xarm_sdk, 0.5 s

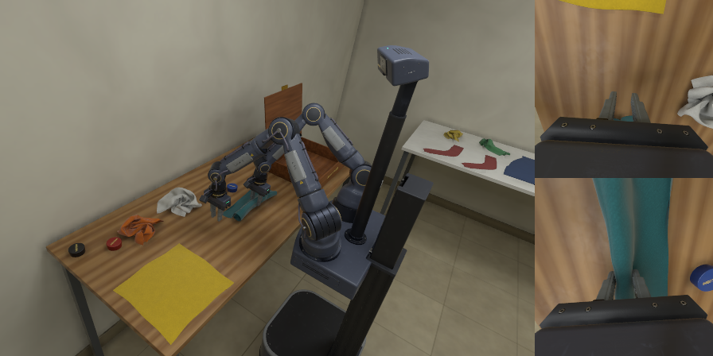R 477 -10 36, 6 0 -100, 100 0 6, 30. L 499 246 92, 0 0 -100, 100 -1 0, 26. Base. Camera -204 1045 1006, 43 -72 -55, -82 -57 11
right.set_servo_cartesian([476.8, -10.4, 35.8, 176.4, 0.0, 89.8])
right.set_gripper_position(228)
left.set_servo_cartesian([499.2, 246.2, 91.8, 179.8, 0.0, 89.6])
left.set_gripper_position(201)
base.move(0.0, 0.0, 0.0)

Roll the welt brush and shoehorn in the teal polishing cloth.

right.set_servo_cartesian([461.6, -10.0, 78.4, 164.9, 0.0, 89.9])
right.set_gripper_position(193)
left.set_servo_cartesian([499.0, 246.3, 91.8, 179.8, 0.0, 89.7])
base.move(-0.1, -0.1, 0.0)
